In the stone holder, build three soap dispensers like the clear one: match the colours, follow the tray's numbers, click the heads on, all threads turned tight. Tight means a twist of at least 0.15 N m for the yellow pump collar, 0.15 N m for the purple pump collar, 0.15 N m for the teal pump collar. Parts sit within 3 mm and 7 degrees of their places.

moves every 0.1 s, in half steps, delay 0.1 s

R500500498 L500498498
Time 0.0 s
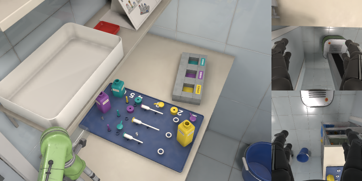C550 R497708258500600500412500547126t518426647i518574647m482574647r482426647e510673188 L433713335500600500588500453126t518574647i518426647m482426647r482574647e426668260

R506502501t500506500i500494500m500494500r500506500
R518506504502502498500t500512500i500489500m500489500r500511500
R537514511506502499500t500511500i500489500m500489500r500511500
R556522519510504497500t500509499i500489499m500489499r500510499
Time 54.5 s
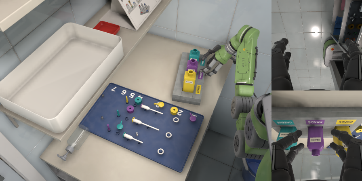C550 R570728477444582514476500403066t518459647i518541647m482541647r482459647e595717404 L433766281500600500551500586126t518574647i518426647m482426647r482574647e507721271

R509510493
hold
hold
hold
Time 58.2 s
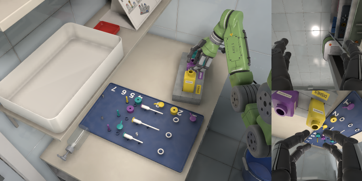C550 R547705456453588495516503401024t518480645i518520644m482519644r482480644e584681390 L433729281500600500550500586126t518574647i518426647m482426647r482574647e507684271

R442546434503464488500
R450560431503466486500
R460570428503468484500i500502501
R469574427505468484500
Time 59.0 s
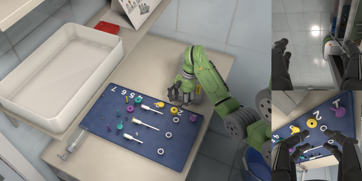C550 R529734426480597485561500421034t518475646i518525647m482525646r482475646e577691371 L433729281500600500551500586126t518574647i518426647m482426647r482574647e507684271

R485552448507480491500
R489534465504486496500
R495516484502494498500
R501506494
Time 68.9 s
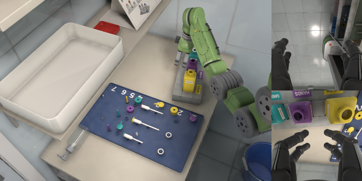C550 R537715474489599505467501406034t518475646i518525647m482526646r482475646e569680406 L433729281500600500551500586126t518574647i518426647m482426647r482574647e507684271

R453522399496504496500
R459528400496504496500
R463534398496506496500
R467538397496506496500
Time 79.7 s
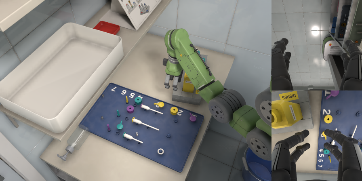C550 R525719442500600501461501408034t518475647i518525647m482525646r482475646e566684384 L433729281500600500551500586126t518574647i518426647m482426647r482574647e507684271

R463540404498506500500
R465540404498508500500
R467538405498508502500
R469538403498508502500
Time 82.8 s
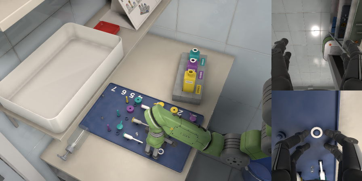C550 R503753380500600500446500416034t518475647i518525647m482525646r482475646e573713357 L433729281500600500551500586126t518574647i518426647m482426647r482574647e507684271

Rt500506500i500494500m500495500r500505500
Rm500490500
Rt500506500i500494500m500495500r500505500
Rt500505500i500494500m500495500r500505500
Rt500501499i500499499m500497500r500505500
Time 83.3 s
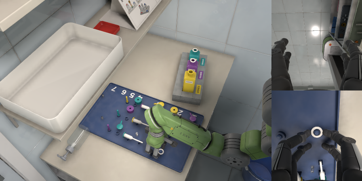C550 R503753380500600500446500416024t518481647i518521647m482519647r482479646e573713357 L433729281500600500551500586126t518574647i518426647m482426647r482574647e507684271

Rt500503498i500495498m500497499r500502499
Rt500504498i500493497m500496498r500503498
R502500500t500505499i500493498r500502499
hold
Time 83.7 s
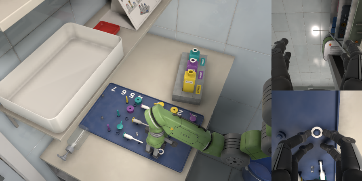C550 R503753380500600500446500416022t518482646i518520647m482515646r482484646e573713357 L433729281500600500551500586126t518574647i518426647m482426647r482574647e507684271

Rm500499500
hold
hold
R502488500
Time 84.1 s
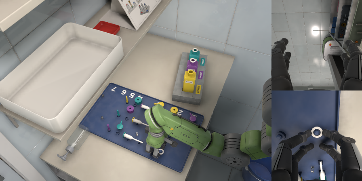C550 R503753380500600500446500416022t518482647i518520647m482513645r482485645e573713357 L433729281500600500551500586126t518574647i518426647m482426647r482574647e507684271

R504474504
R508460519500498500500
R513450535500496500500
R519446560500494500500
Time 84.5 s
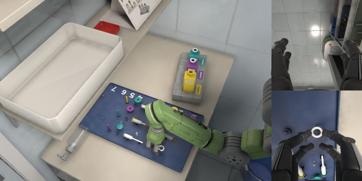C550 R505746384500600500447500415021t518482647i518520647m482513645r482485645e572709358 L433729281500600500551500586126t518574647i518426647m482426647r482574647e507684271

R527448581500492500500
R532452591500490500500
R534456591500490498500
R534456591502490498500
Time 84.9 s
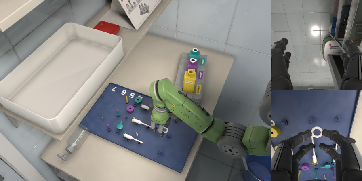C550 R510735403500600499453499412021t518482647i518520647m482513645r482485645e570700363 L433729281500600500550500586126t518574647i518426647m482426647r482574647e507684271

R536456590502492500500
R540456590502492500500
R542456588502490500500
R544454586502490500500
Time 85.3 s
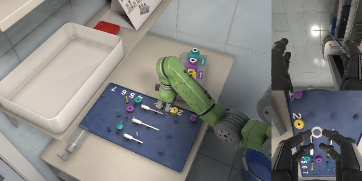C550 R517727420500600499458499409021t518482647i518520647m482513645r482485645e569694369 L433729281500600500550500586126t518574647i518426647m482426647r482574647e507684271

R546454585502490500500
R549454583504492500500
R551454583504492498500
R553456581502490498500
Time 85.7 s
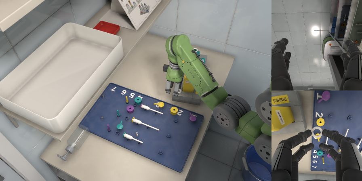C550 R527718438499600500465500406021t518482647i518520647m482513645r482485645e568684378 L433729281500600500551500586126t518574647i518426647m482426647r482574647e507684271

R555460577500490500500
R554470571500492500500
R551482561500494500500
R538492544502494500500
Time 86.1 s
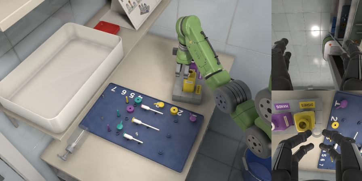C550 R538710455500600500471499404021t518482647i518520647m482513645r482485645e569675389 L433729281500600500551500586126t518574647i518426647m482426647r482574647e507684271

R524496526502496500500
R513498511
hold
R500498496
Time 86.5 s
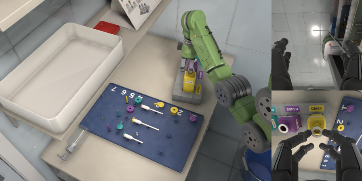C550 R543710460500600500473500404021t518482647i518520647m482513645r482485645e570674393 L433729281500600500551500586126t518574647i518426647m482426647r482574647e507684271

Re501474494
hold
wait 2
R500498496
hold
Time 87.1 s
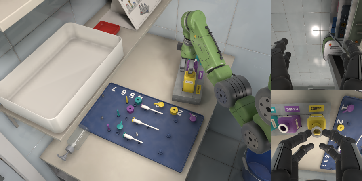C550 R542710460500600500473500404021t518482647i518520647m482513645r482485645e570674393 L433729281500600500551500586126t518574647i518426647m482426647r482574647e507684271

hold
hold
R502508500
R500518502
R500522500
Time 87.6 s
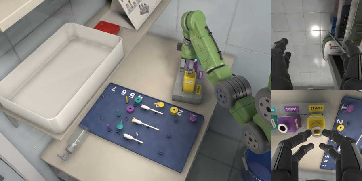C550 R542711460500600500473500404021t518482647i518520647m482513645r482485645e570674393 L433729281500600500551500586126t518574647i518426647m482426647r482574647e507684271

R500518500t500503499i500496499e500508500
R502510498t500501500i500499500e500500500
Rt500499500i500501500m500501500r500499500e500498502
Rt500498500i500501500m500502500r500498500
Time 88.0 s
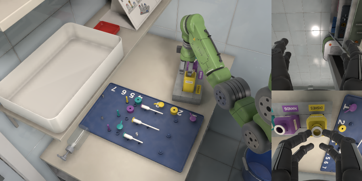C550 R542714460500600500473500404022t518482647i518520647m482513645r482485645e570676393 L433729281500600500550500586126t518574647i518426647m482426647r482574647e507684271

Rt500498500i500502500m500503500r500497500
Rt500498500i500503500m500503500r500497500
Rt500495500i500506500m500507501r500494501
Rt500495500i500504500m500508501r500493501
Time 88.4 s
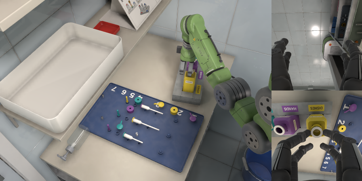C550 R542715460500600500473500404027t518479647i518522647m482516645r482483645e570676393 L433729281500600500550500586126t518574647i518426647m482426647r482574647e507684271

Ri500502500m500507501
Rm500505501r500496501
hold
hold
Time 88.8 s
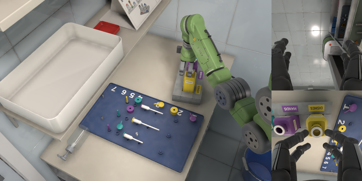C550 R542715460500600500473500404035t518474647i518526647m482524646r482476647e570676393 L433729281500600500551500586126t518574647i518426647m482426647r482574647e507684271

R502486498r500499500
R500474496500498500500t500504500i500497500m500498500r500503500
R493470491500488502500t500503499i500497499r500503499
R483476484502478504500t500505499i500494499m500494499r500507499
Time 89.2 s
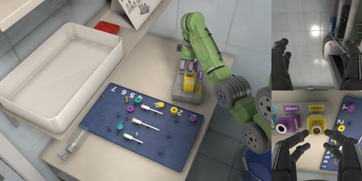C550 R542711460500600500475500403032t518476647i518525647m482524646r482476647e570675393 L433729281500600500551500586126t518574647i518426647m482426647r482574647e507684271

R478488478502470504500i500497500m500497500r500503500
R474500474501466506500t500503499i500496499m500496499r500504499
R471508471501462508500t500500501i500499500m500500501r500499500
R471514471501462508500
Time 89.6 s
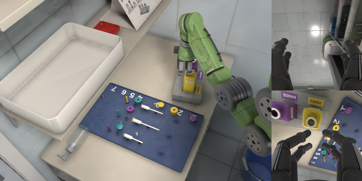C550 R535710455495600500501501400024t518480646i518520646m482520646r482481646e570674389 L433729281500600500551500586126t518574647i518426647m482426647r482574647e507684271

R471516471499464508500t500499501
R469518469499464510500
R469522469499462510500
R469524469497462510500
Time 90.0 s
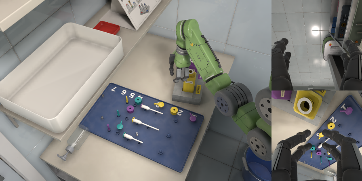C550 R529714449489599498525501403025t518479647i518520646m482521647r482479646e570676386 L433729281500600500551500586126t518574647i518426647m482426647r482574647e507684271

R469524469497464510500
R467524469497464510500
R465526467495464510500
R465526467495464510500
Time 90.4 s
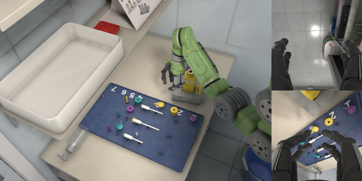C550 R522719443484598492551502414025t518479647i518520646m482521647r482479646e569680384 L433729281500600500551500586126t518574647i518426647m482426647r482574647e507684271

R465526467495462508500
R465526467495462508500
R465528467493464509500
R465528467493464509500
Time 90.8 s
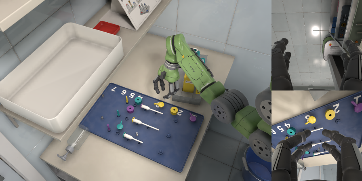C550 R514725435482597484573502431025t518479647i518520646m482521647r482479646e567682383 L433729281500600500551500586126t518574647i518426647m482426647r482574647e507684271

R465526467493464507500
R463526466493464505500
R463526468491464505500
R463526468491464505500
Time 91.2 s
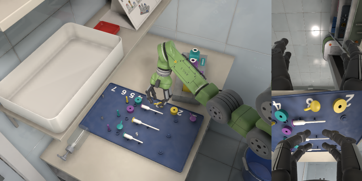C550 R504732427484595472590502456025t518479647i518520646m482521647r482479646e562682385 L433729281500600500551500586126t518574647i518426647m482426647r482574647e507684271

R463526466491464507500
R463526466491464505500
R463524466492462503500
R463520468494462503500
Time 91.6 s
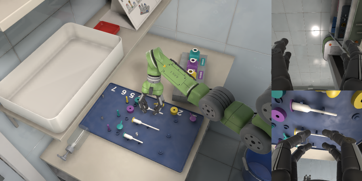C550 R497737421489592463598503479025t518479647i518520646m482521647r482479646e557682386 L433729281500600500551500586126t518574647i518426647m482426647r482574647e507684271

R463518470494464503500
R461516470494464501500
R459512470494464499500
R459508470496462500500e443490509 Le498498500
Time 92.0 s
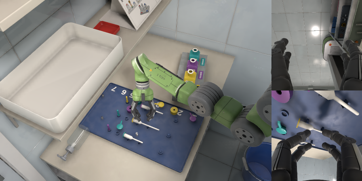C550 R489741414500590456600503507025t518479647i518520646m482521647r482479646e547679389 L433729281500600500551500586126t518574647i518426647m482426647r482574647e507684271

R458504474500462500500
R458500476502462500500
R458498476504464500500
R460502476504464500500
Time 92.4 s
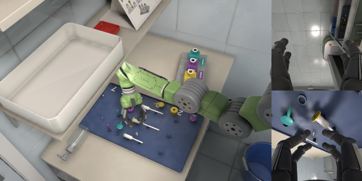C550 R479742409513590458594503535025t518479647i518520646m482521647r482479646e535674391 L433729281500600500551500586126t518574647i518426647m482426647r482574647e507684271

R462502478506464501500
R466504481508462501500
R472506479508462501500
R476506478510464501500
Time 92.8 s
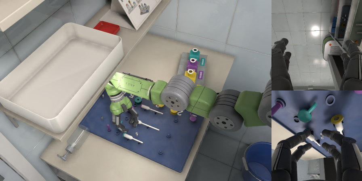C550 R471744404525591467580500559025t518479647i518520646m482521647r482479646e523668389 L433729281500600500551500586126t518574647i518426647m482426647r482574647e507684271

R482502478512464501500
R486500479512464501500
R490498479512464499500
R494496477512466497500
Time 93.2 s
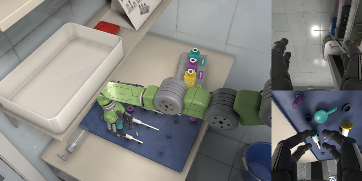C550 R467745400532593482561494579025t518479647i518520646m482521647r482479646e516665384 L433729281500600500551500586126t518574647i518426647m482426647r482574647e507684271

R498494480512472495500
R499494484510478497500
hold
hold
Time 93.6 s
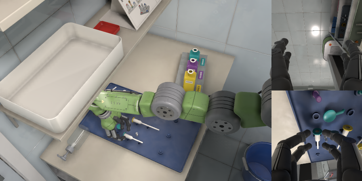C550 R466744397536593496545486588025t518479647i518520646m482521647r482479646e514663377 L432729281500600500551500586126t518574647i518426647m482426647r482574647e507684271

R506500501500500500500
hold
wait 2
R506498499
R508498499
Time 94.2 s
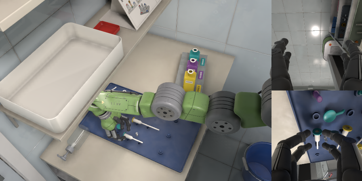C550 R466744397536593496545486588025t518479647i518520646m482521647r482479646e514663376 L433729281500600500551500586126t518574647i518426647m482426647r482574647e507684271

hold
hold
hold
R510502499
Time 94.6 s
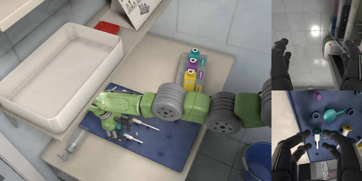C550 R466744397536593496545486588025t518479647i518520646m482521647r482479646e514663376 L433729281500600500551500586126t518574647i518426647m482426647r482574647e507684271

R516508497e512520497
R525520494e523540494
R531526493e527550490
R529522493e523542492
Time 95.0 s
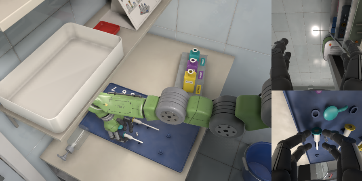C550 R469747396536593496545486588025t518479647i518520646m482521647r482479646e517667376 L433729281500600500551500586126t518574647i518426647m482426647r482574647e507684271

R521514494e514528495
R510506497
hold
R502498500
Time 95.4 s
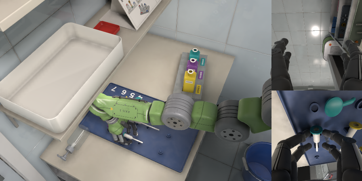C550 R473750395536593496545486588025t518479647i518520646m482521647r482479646e522674374 L433729281500600500551500586126t518574647i518426647m482426647r482574647e507684271

Rt500506500i500496501m500494500r500504501
Ri500491501r500510501
Rt500506499i500496500m500494499r500506500
Rt500505500i500494500m500494500r500506500
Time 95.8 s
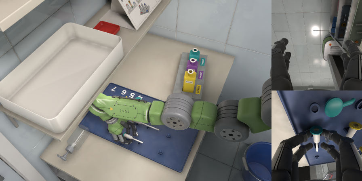C550 R472750395536593496545486588015t518484647i518516647m482516647r482485647e521674374 L433729281500600500551500586126t518574647i518426647m482426647r482574647e507684271

Rt500504499i500495498m500495498r500504498
Rt500505498i500492497m500494497r500506497
hold
Rt500506498i500491497m500495499r500505499
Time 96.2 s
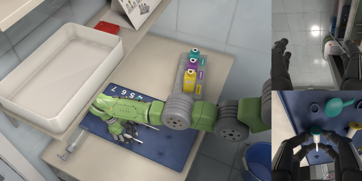C550 R472750395536593496545486588011t518486647i518514647m482510645r482491645e521674374 L433729281500600500551500586126t518574647i518426647m482426647r482574647e507684271

Rm500497500
Ri500492498r500502500
hold
R504492500
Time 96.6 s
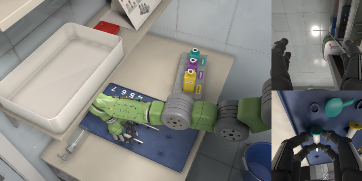C550 R472750395536593496545486588011t518486647i518513647m482507645r482493645e521674374 L433729281500600500551500586126t518574647i518426647m482426647r482574647e507684271

R504480500e500500500
R508472501500504498500e506502501
R518470502500508496500e510506501
R532474505502516496500e520510504
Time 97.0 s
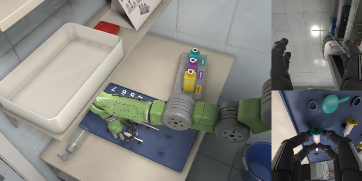C550 R474745396537593495547485587011t518486647i518513647m482507645r482493645e523675374 L433729281500600500550500586126t518574647i518426647m482426647r482574647e507684271

R547486508505528494500
R559494511505534494500
R565500512504536498500
R567498514504536500500
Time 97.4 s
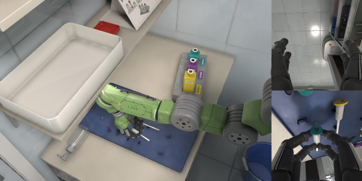C550 R483743397538592491563482576011t518486647i518513647m482507645r482493645e529677375 L433729281500600500551500586126t518574647i518426647m482426647r482574647e507683271

R567494518504536502500
R560488524506534503500
R555484531506534505500
R553478539504536504500
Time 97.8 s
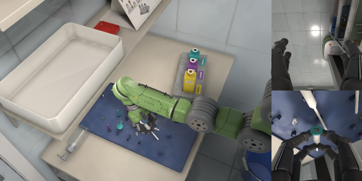C550 R496742402532594485581481556011t518486647i518513647m482507645r482493645e543681375 L433729281500600500550500586126t518574647i518426647m482426647r482574647e507683271

R550474547504536504500
R545470552504536502500
R545466556506536503500
R545462558506534503500
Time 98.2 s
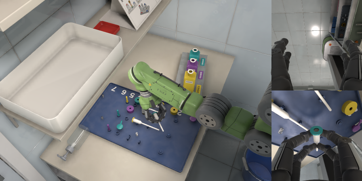C550 R506736412524595480594483531011t518486647i518513647m482507645r482493645e552680377 L433729281500600500550500586126t518574647i518426647m482426647r482574647e507683271

R544460562506534505500
R544460562506536503500
R544460562506536503500
R542460562506536503500
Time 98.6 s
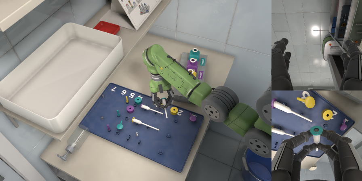C550 R515728425515597479599485505011t518486647i518513647m482507645r482493645e558677382 L433729281500600500551500586126t518574647i518426647m482426647r482574647e507683271

R544460564506536503500
R544458562506536503500
R545458560506534501500
R545460560508534501500
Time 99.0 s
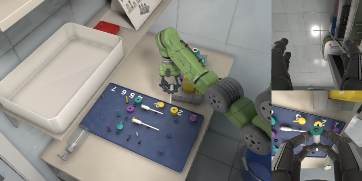C550 R525718441507598480596488474011t518486647i518513647m482507645r482493645e562670390 L433729281500600500551500586126t518574647i518426647m482426647r482574647e507684271

R545460558508536501500
R547462555508536501500
R547464553508536501500
R550472551508536501500
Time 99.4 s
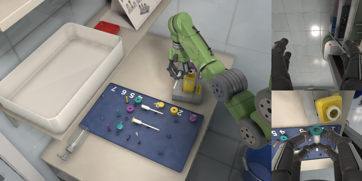C550 R533711452502599484587490452011t518486647i518513647m482507645r482493645e565667394 L433729281500600500551500586126t518574647i518426647m482426647r482574647e507684271

R550476551506536499500
R552482551506536499500e518488528 Le498502500
R552486549506536499500e520492528
R554490545506536499500e520498526
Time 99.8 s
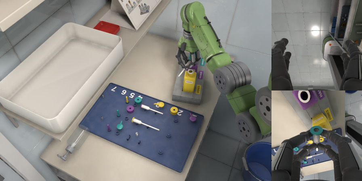C550 R544707464498599488571493430011t518486647i518513647m482507645r482493645e569664400 L433729281500600500550500586126t518574647i518426647m482426647r482574647e507684271

R554492543506538499500e520498524
R556494543506538497500e520496522
R556496541506536497500e520500524
R556498541504536496500
